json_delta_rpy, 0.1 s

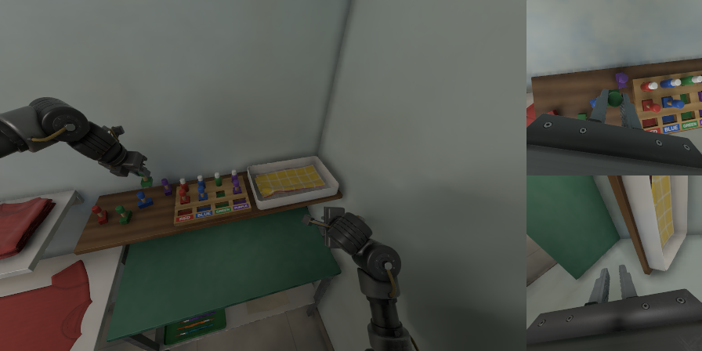R 534 -205 1084, 67 -4 -74, 74 -3 67, 18. L 659 416 1195, 45 -3 -89, -8 -100 -1, 22. Base. Head 0 41. Camera 134 0 1646, 75 0 -66, 0 -100 0

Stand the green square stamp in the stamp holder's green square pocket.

{"left": {"position": {"x": 0.5, "y": -11.0, "z": 0.3}, "grip": 0.14}}
